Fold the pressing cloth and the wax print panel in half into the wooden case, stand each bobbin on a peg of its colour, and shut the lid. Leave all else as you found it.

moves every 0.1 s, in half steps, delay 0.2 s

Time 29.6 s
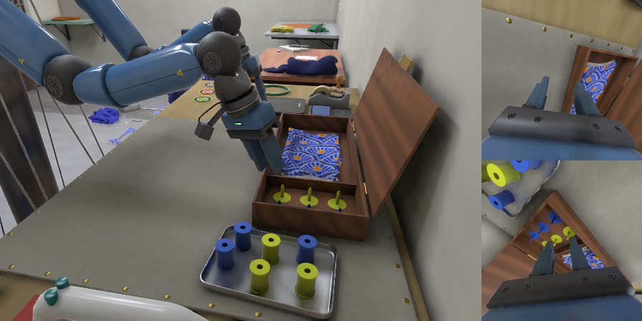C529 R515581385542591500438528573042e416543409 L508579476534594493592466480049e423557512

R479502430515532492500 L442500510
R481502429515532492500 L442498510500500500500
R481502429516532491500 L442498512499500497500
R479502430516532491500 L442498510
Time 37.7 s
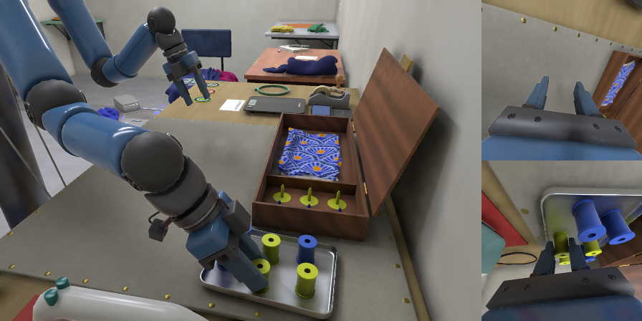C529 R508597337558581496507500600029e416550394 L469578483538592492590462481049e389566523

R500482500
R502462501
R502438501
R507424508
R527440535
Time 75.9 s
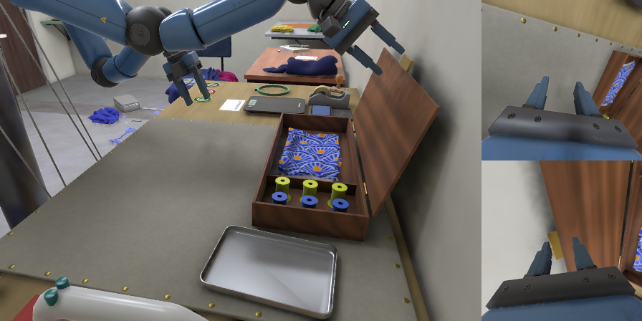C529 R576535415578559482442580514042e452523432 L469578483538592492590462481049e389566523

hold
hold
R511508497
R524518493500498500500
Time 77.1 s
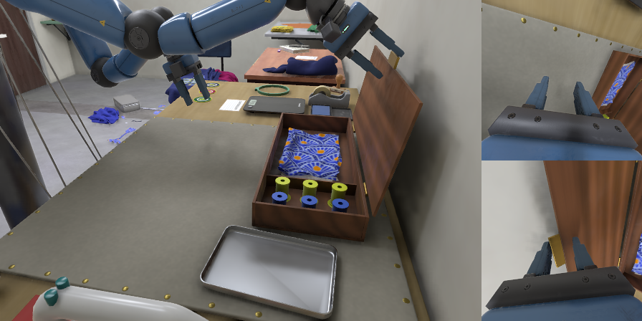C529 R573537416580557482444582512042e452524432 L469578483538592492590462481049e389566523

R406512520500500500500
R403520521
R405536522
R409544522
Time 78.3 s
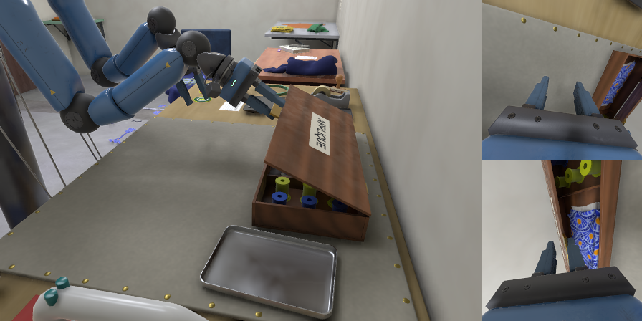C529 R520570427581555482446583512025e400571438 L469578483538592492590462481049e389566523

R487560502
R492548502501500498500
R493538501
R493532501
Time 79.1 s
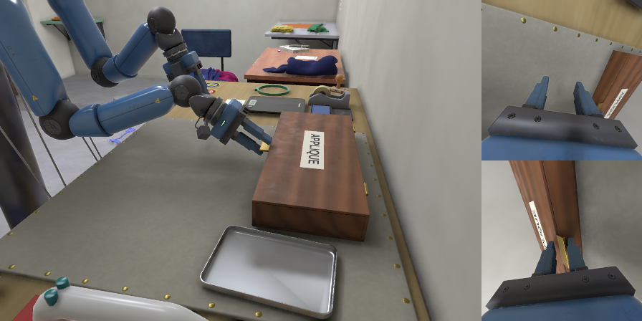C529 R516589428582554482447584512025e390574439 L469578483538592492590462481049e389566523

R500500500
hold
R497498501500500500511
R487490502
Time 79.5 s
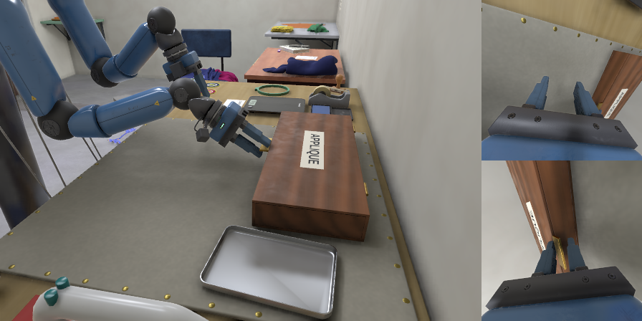C529 R516591428582554482447584512025e389575439 L469578483538592492590462481049e389566523

R474480506500500500540
R456464510500500500540
R442448512500500500540
R442438512500500500529
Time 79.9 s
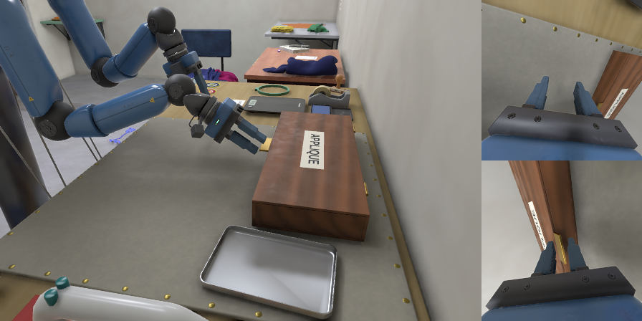C529 R512587429582554482447584512034e387575439 L469578483537592492590462481049e389566523

R446436512
R459448510
R472466506
R487482502
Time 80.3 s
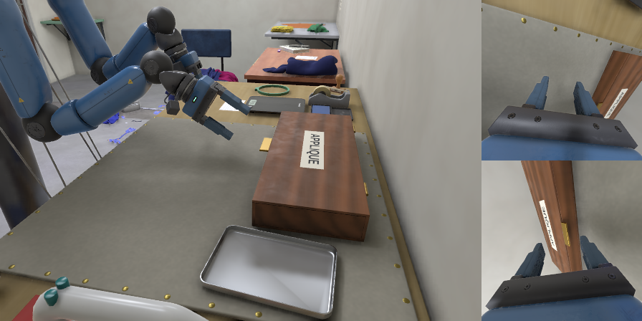C529 R498573432582554482447584512070e378576439 L469578483538592492590462481049e389566523

R497494501
hold
hold
hold
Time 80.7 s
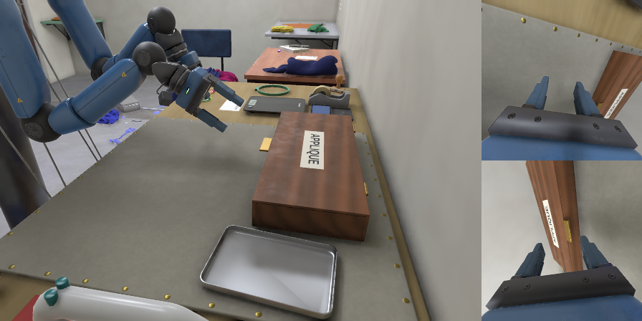C529 R496571433582554482447584512070e378576439 L469578483538592492590462481049e389566523

hold
hold
hold
hold
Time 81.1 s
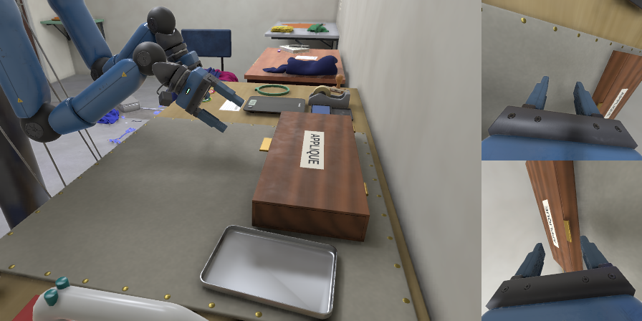C529 R497571433582554482447584512070e378576439 L469578483538592492590462481049e389566523

hold
hold
hold
hold
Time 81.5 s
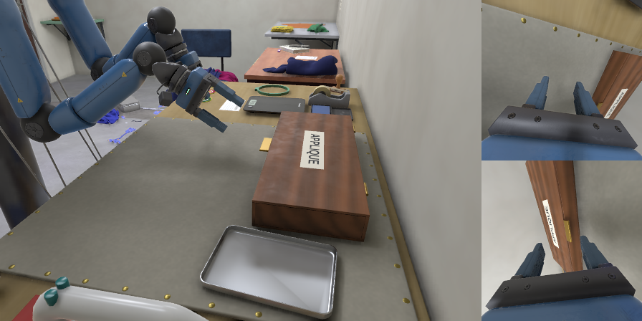C529 R497571433582554482447584512070e378576439 L469578483538592492590462481049e389566523

done
